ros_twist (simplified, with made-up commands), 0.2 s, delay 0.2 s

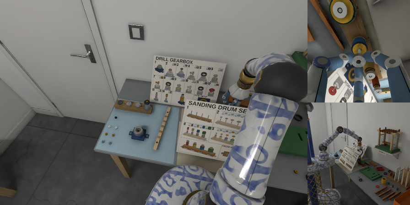R 581 -140 149, 1 -1 -100, -62 79 -1, 20, tips 0 -19 146, 17 9 146, -15 8 146. Base. Camera 15 167 781, 61 13 -78, 20 -98 0

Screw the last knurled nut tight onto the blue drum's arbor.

twist: {linear: {x: -0.001, y: 0.001, z: -0.038}, angular: {x: 0.00, y: 0.01, z: 0.55}}
gripper: {position: 0.005}
thumb: {thumb_x: 0.000, thumb_y: 0.015, thumb_z: -0.013}
index: {index_x: -0.020, index_y: -0.008, index_z: -0.020}
middle: {middle_x: 0.018, middle_y: -0.010, middle_z: -0.015}
cmd_vel: {linear: {x: 0.000, y: 0.000}, angular: {z: 0.00}}
